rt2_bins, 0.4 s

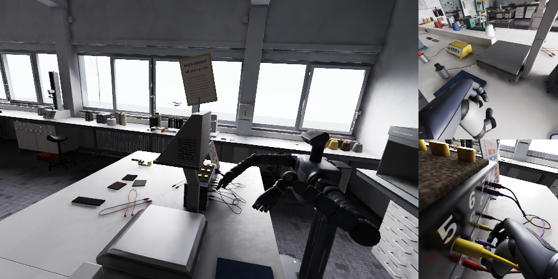R 689 -82 32, 44 1 -90, -11 -99 -7, 1, tips 18 35 106, 19 56 108, 7 45 62, -10 43 56, -22 42 51. L 460 362 221, 31 -37 -88, -64 -76 10, 7, tips 17 -32 107, 18 -63 108, 6 -44 74, -10 -40 66, -22 -39 59. Base. Camera 641 1182 761, 11 -96 -25, -99 -13 7

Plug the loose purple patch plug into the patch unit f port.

0 132 127 128 128 128 130 255 128 128 128 128 128 128 128 128 128 128 128 128 128 128 128 128 128 128 128 128 128 237 128 128 128 128 128 128 128 128 128 128 128 128 128 128 128 128 128 128
